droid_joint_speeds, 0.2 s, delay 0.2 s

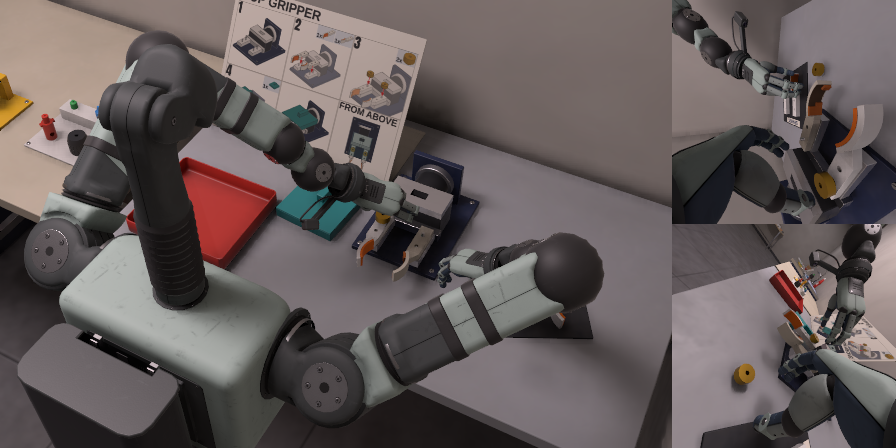R joints 139 43 2 109 -11 -28 -100, 457 -241 54, 9 7 -99, 25 96 9, 56, tips 12 4 104, 20 73 106, 5 73 105, -9 34 55. L joints 129 4 43 108 8 18 -83, 518 -74 117, 59 3 -81, -11 99 -5, 57, tips 12 -4 105, 20 -74 105, 5 -74 105, -9 -34 55. Torso joints 722. Base. Camera -416 -481 1173, 60 33 -73, 48 -88 -1

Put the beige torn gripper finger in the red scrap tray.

[-0.50, -0.15, 0.10, -0.98, -0.53, -0.84, -0.95, 0.30, 0.000, 0.000, 0.000, 0.000, 0.000, 0.000, 0.000, 0.000, 0.000, 0.000, 0.000, 0.000, -0.06, -0.20, 0.13, -0.17, 0.09, -0.12, -0.02, 0.29, 0.000, 0.000, 0.000, 0.000, 0.000, 0.000, 0.000, 0.000, 0.000, 0.000, 0.000, 0.000, 0.001, 0.000, 0.000, 0.00]
